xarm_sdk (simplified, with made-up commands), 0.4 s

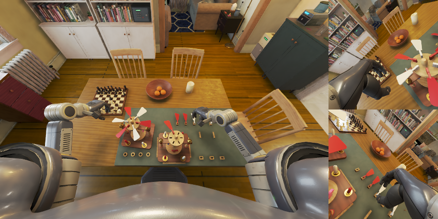R 423 -211 231, -2 5 -100, 93 36 0, 30, tips 15 24 124, 24 69 125, 6 69 125, -9 40 66, -22 39 59. L 414 340 318, 0 0 -100, -98 18 0, 36, tips 15 -21 125, 24 -72 126, 6 -72 125, -10 -40 66, -21 -39 60. Base. Head 0 58. Camera 101 0 871, 53 0 -85, 0 -100 0
right.set_servo_cartesian([423.3, -210.9, 230.6, -179.7, -3.0, 111.3])
right.set_gripper_position(263)
right.move_thumb(15.0, 24.4, 124.3)
right.move_index(23.6, 69.2, 125.5)
right.move_middle(6.5, 69.1, 125.2)
right.move_ring(-9.5, 40.2, 65.5)
right.move_little(-21.5, 39.1, 59.1)
left.set_servo_cartesian([413.7, 340.4, 318.1, 179.8, -0.1, -100.3])
left.set_gripper_position(319)
left.move_thumb(15.0, -21.0, 124.6)
left.move_index(24.3, -72.2, 125.5)
left.move_middle(5.9, -72.0, 125.4)
left.move_ring(-9.6, -40.1, 65.7)
left.move_little(-21.0, -39.5, 59.5)
base.move(0.0, 0.0, 0.0)
head.move(0.0, 58.0)

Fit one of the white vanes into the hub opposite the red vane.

right.set_servo_cartesian([441.9, -241.3, 216.7, -179.4, -2.0, 93.5])
right.set_gripper_position(265)
right.move_thumb(15.2, 24.5, 124.3)
right.move_index(23.6, 69.5, 125.5)
right.move_middle(6.4, 69.2, 125.2)
right.move_ring(-9.5, 40.2, 65.7)
right.move_little(-21.2, 39.1, 58.5)
left.set_servo_cartesian([413.5, 340.5, 318.1, 179.8, -0.2, -100.3])
left.move_thumb(15.0, -21.1, 124.6)
left.move_index(24.2, -72.2, 125.5)
left.move_middle(5.9, -72.1, 125.4)
left.move_little(-21.7, -39.5, 59.1)
